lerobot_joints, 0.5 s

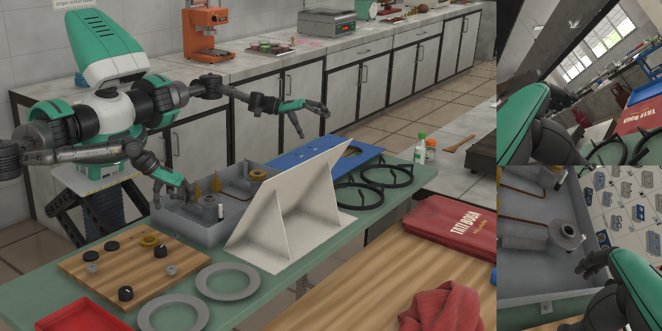R joints 112 59 -98 123 88 -52 12, 460 -82 112, 1 0 -100, 59 81 0, 71, tips 15 4 124, 24 90 126, 6 90 125, -10 40 66, -22 39 60. L joints 120 101 -106 122 12 -49 78, 556 495 222, 64 30 -71, -64 -30 -71, 96, tips 15 12 123, 21 -106 124, 4 -106 125, -13 -107 122, -28 -104 102. Torso joints 189. Base. Camera 1590 -1054 872, -60 70 -40, 76 65 0
{"right_j1.pos": 112.5, "right_j2.pos": 59.1, "right_j3.pos": -97.6, "right_j4.pos": 123.4, "right_j5.pos": 88.3, "right_j6.pos": -52.0, "right_j7.pos": 12.4, "right_grip.pos": 74, "right_thumb_x.pos": 15.1, "right_thumb_y.pos": 3.8, "right_thumb_z.pos": 124.4, "right_index_x.pos": 24.0, "right_index_y.pos": 89.9, "right_index_z.pos": 125.6, "right_middle_x.pos": 6.2, "right_middle_y.pos": 90.2, "right_middle_z.pos": 125.5, "right_ring_x.pos": -10.1, "right_ring_y.pos": 40.2, "right_ring_z.pos": 65.8, "right_little_x.pos": -21.6, "right_little_y.pos": 39.0, "right_little_z.pos": 59.5, "left_j1.pos": 119.9, "left_j2.pos": 100.6, "left_j3.pos": -106.2, "left_j4.pos": 122.2, "left_j5.pos": 12.3, "left_j6.pos": -48.5, "left_j7.pos": 78.1, "left_grip.pos": 100, "left_thumb_x.pos": 15.1, "left_thumb_y.pos": 12.0, "left_thumb_z.pos": 123.1, "left_index_x.pos": 21.1, "left_index_y.pos": -105.7, "left_index_z.pos": 124.2, "left_middle_x.pos": 4.0, "left_middle_y.pos": -106.2, "left_middle_z.pos": 125.3, "left_ring_x.pos": -12.5, "left_ring_y.pos": -106.9, "left_ring_z.pos": 121.5, "left_little_x.pos": -28.1, "left_little_y.pos": -104.4, "left_little_z.pos": 102.2, "t1.pos": 189.0, "forward.pos": 0.0, "left.pos": 0.0, "turn_left.pos": 0.0}

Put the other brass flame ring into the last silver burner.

{"right_j1.pos": 107.7, "right_j2.pos": 75.3, "right_j3.pos": -99.0, "right_j4.pos": 126.5, "right_j5.pos": 88.5, "right_j6.pos": -50.0, "right_j7.pos": 1.9, "right_grip.pos": 75, "right_thumb_x.pos": 15.1, "right_thumb_y.pos": 3.7, "right_thumb_z.pos": 124.4, "right_index_x.pos": 24.0, "right_index_y.pos": 90.1, "right_index_z.pos": 125.6, "right_middle_x.pos": 6.2, "right_middle_y.pos": 90.4, "right_middle_z.pos": 125.5, "right_ring_x.pos": -10.1, "right_ring_y.pos": 40.2, "right_ring_z.pos": 65.9, "right_little_x.pos": -20.9, "right_little_y.pos": 39.1, "right_little_z.pos": 58.9, "left_j1.pos": 119.8, "left_j2.pos": 100.5, "left_j3.pos": -106.2, "left_j4.pos": 122.0, "left_j5.pos": 12.2, "left_j6.pos": -48.5, "left_j7.pos": 78.2, "left_grip.pos": 100, "left_thumb_x.pos": 15.1, "left_thumb_y.pos": 12.0, "left_thumb_z.pos": 123.1, "left_index_x.pos": 21.1, "left_index_y.pos": -105.7, "left_index_z.pos": 124.2, "left_middle_x.pos": 4.0, "left_middle_y.pos": -106.2, "left_middle_z.pos": 125.3, "left_ring_x.pos": -12.5, "left_ring_y.pos": -106.9, "left_ring_z.pos": 121.5, "left_little_x.pos": -28.1, "left_little_y.pos": -104.4, "left_little_z.pos": 102.2, "t1.pos": 189.4, "forward.pos": 0.0, "left.pos": -0.1, "turn_left.pos": 0.0}
